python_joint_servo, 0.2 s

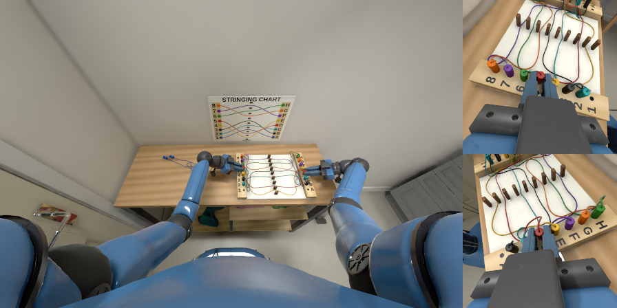R joints 43 36 47 49 -108 -113, 532 -416 867, 21 79 -58, 97 -26 0, 15. L joints -12 18 76 53 -76 -75, 562 -58 867, 12 -81 -57, -99 -15 0, 14. Torso joints 679. Base. Camera 104 -1 1597, 61 -1 -80, -1 -100 0
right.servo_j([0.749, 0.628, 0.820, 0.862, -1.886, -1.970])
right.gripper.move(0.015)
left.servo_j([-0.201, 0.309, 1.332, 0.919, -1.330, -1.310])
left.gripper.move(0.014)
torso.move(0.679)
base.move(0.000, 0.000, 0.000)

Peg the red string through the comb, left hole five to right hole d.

right.servo_j([0.748, 0.635, 0.801, 0.857, -1.879, -1.978])
right.gripper.move(0.000)
left.servo_j([-0.202, 0.311, 1.322, 0.916, -1.324, -1.314])
left.gripper.move(0.000)
